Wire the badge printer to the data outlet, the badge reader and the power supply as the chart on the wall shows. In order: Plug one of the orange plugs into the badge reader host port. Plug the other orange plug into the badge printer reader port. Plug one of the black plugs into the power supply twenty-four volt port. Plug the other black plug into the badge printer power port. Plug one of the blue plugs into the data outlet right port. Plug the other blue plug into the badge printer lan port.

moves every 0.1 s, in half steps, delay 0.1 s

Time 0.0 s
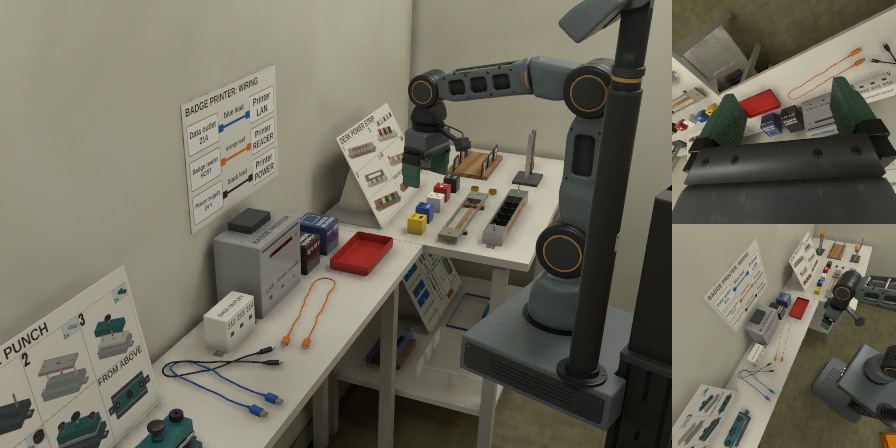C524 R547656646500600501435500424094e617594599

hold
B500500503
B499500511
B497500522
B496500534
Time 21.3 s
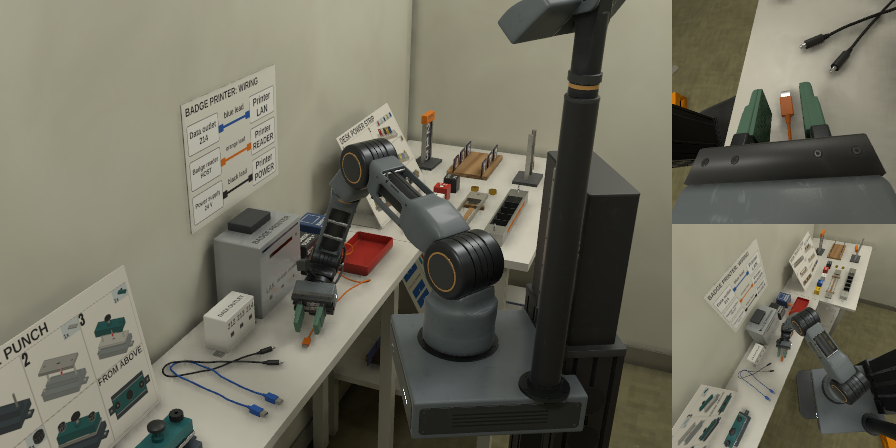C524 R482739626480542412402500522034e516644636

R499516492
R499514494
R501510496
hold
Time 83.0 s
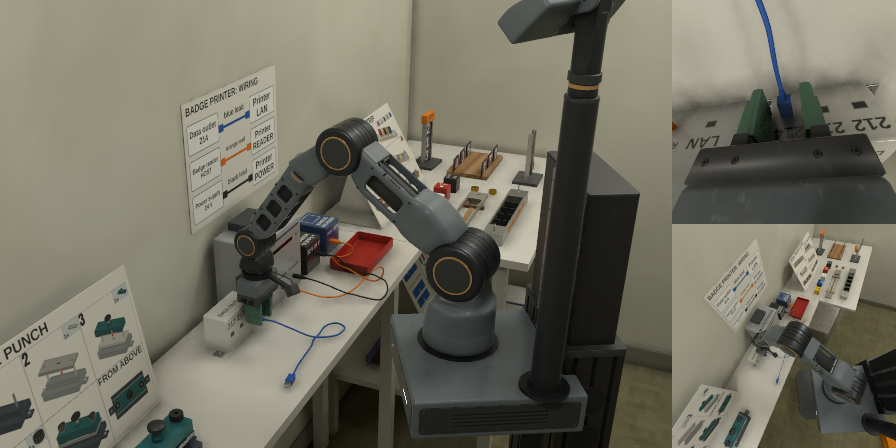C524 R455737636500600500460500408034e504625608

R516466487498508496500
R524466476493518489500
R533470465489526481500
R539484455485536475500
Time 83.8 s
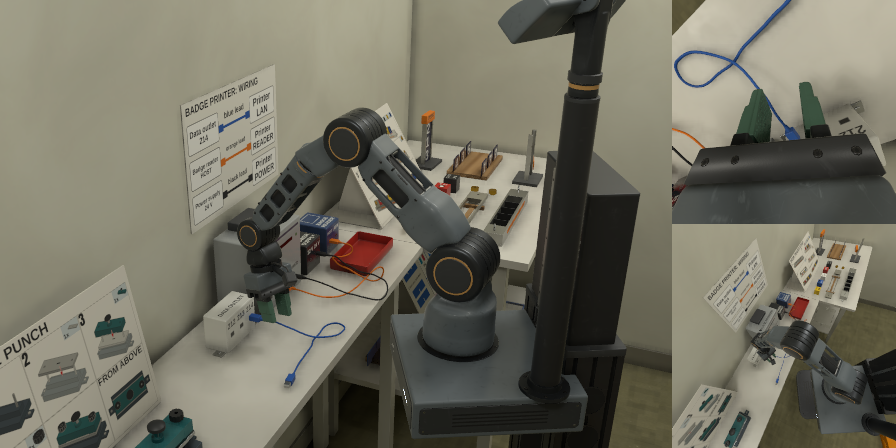C524 R468729620520595476426499433034e508619604

R539502436465552477500
R534502435462552480500
R533504434460552483500
R528504433458552489500
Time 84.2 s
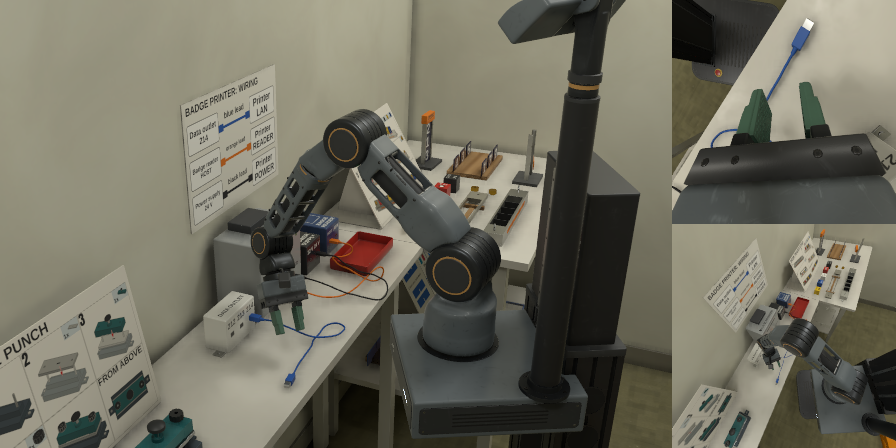C524 R475730606520581445406499465034e508621607

R523502436459552493500
R512502440458552497500
R500504446459552500500
R490512458463546501500
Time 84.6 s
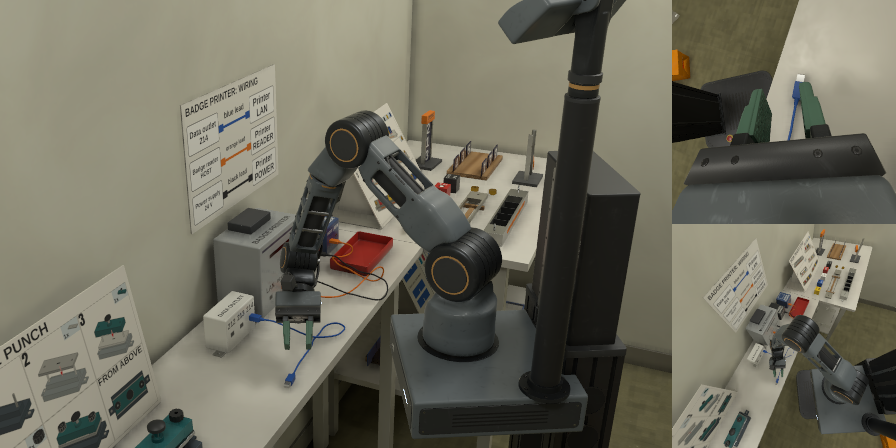C524 R479730593498561420400499502034e509623612

R484522472470538502500
R483530486479526504500
R485532496486518504500
R490528500
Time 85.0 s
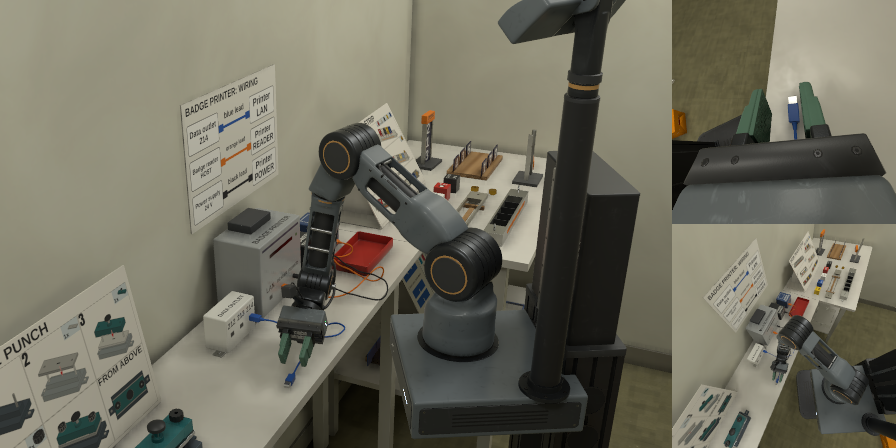C524 R476735588477544413403500526034e506630617

R496522499
R500514500
R500506500
hold
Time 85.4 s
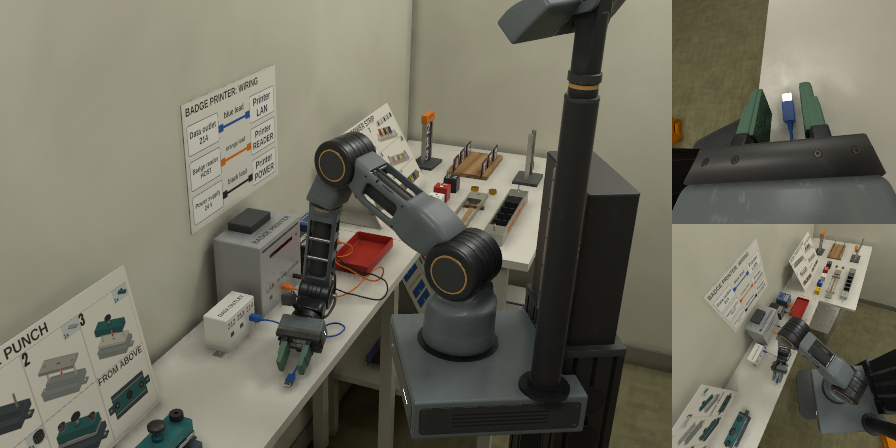C524 R475739588474542413404500528034e503636619

hold
hold
R502504501
R500508503
R500510503
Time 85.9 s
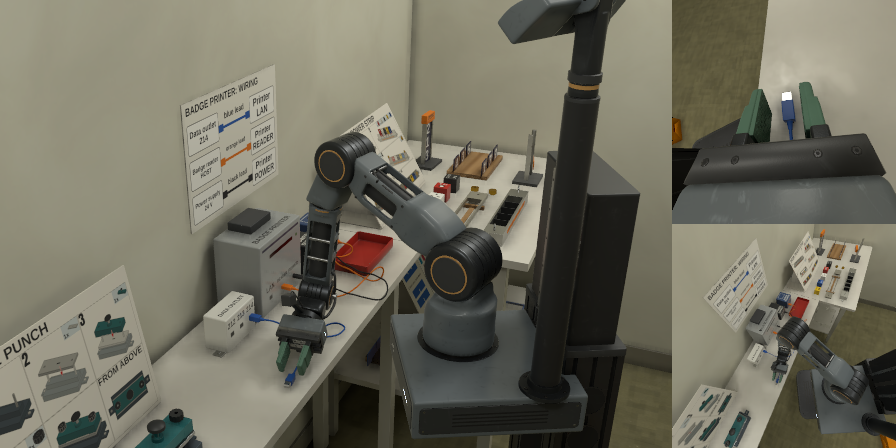C524 R475740588474542413404500528034e503636619

R499510502500498500500
R500512500
R500512500
R500510500
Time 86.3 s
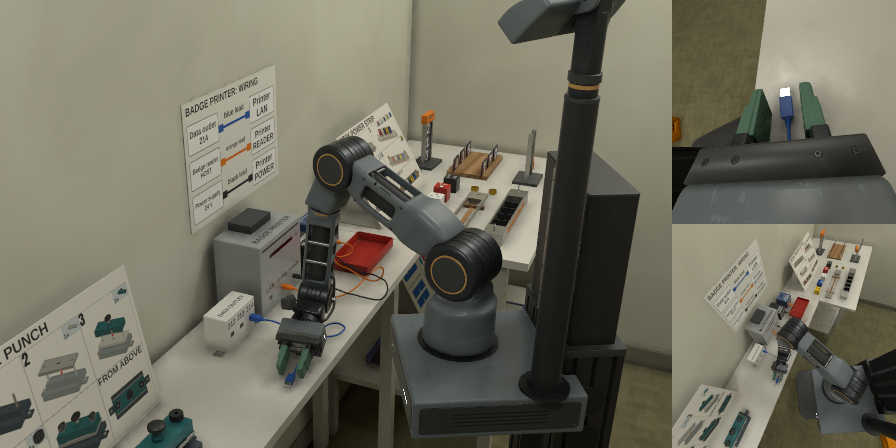C524 R475742588475542413404500527034e502638620

R500508500
R500508500
R500508500
R500508500
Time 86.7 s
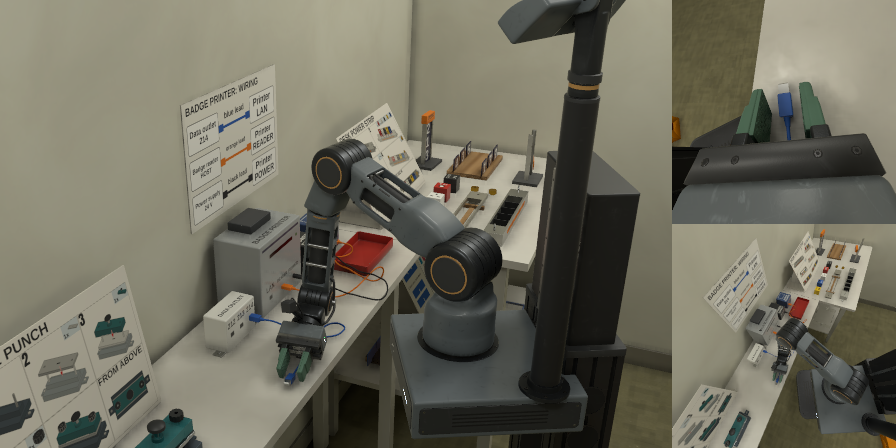C524 R475744588475542413404500527034e502640620

R500500500
hold
hold
R500500500
hold
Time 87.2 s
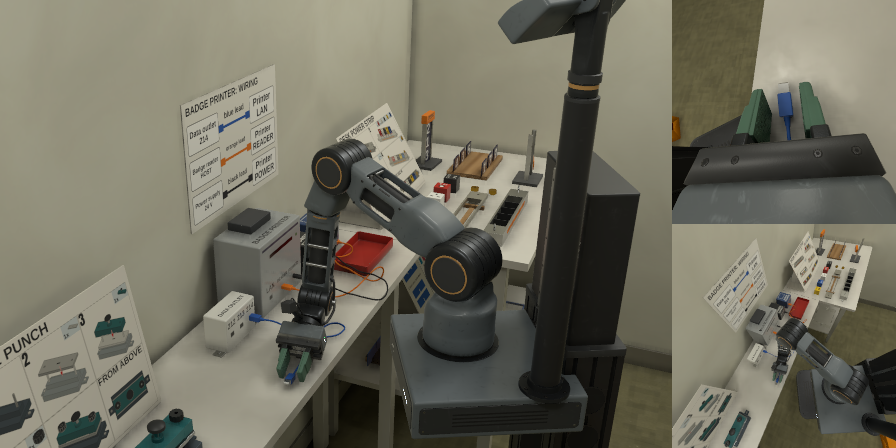C524 R475744588475543413404500527034e502640620

hold
R500500500498500499466
hold
hold
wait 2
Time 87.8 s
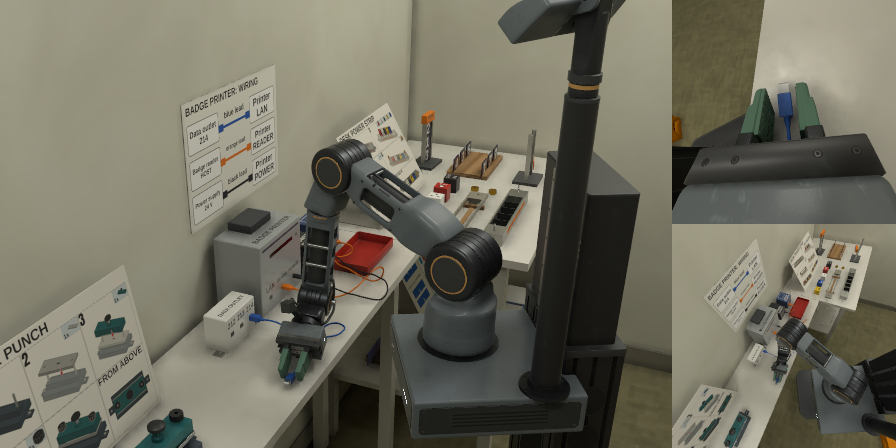C524 R475744588475543413404500527022e502640620

hold
hold
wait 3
R500492500
R499480502
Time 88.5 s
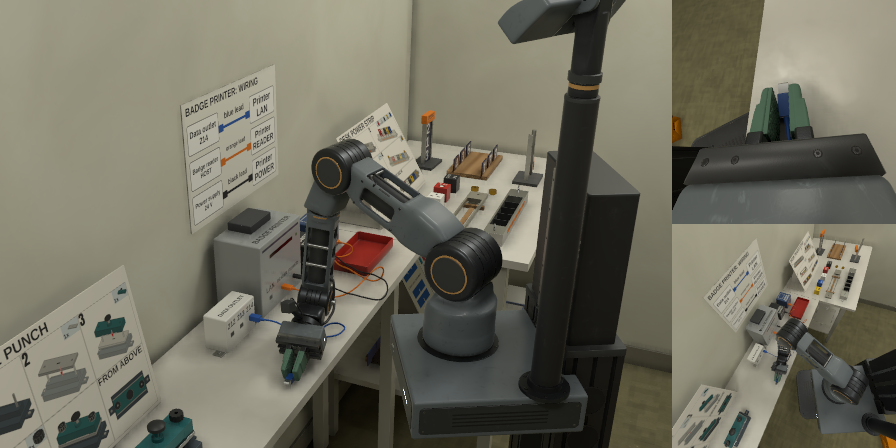C524 R475744588475543413404500527014e502640620

R499468507500506500500
R498460519500514500500
R497460536499528502500
R494466555499542502500
